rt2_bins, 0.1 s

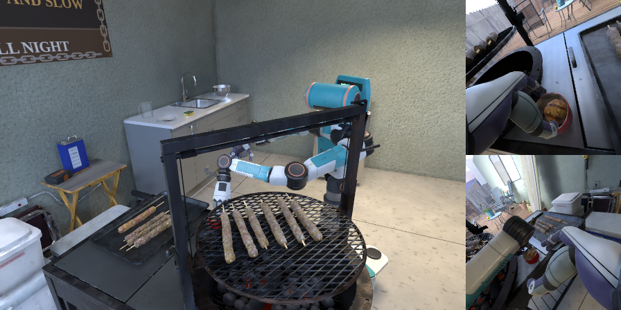R 541 -40 233, 15 81 -56, 96 -26 -12, 73, tips 15 4 122, 24 92 122, 6 91 123, -8 32 78, -18 33 71. L 715 112 71, 15 -5 -99, -33 -94 0, 65, tips 15 -9 122, 23 -86 123, 6 -90 123, -9 -31 78, -18 -32 71. Camera 936 1171 781, -26 -89 -38, -95 29 -4

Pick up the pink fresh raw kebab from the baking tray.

0 128 128 128 128 128 128 106 128 130 128 128 126 128 128 125 128 128 128 128 128 128 128 128 128 135 127 127 128 83 128 128 128 128 128 128 128 129 128 128 128 128 128 128 128
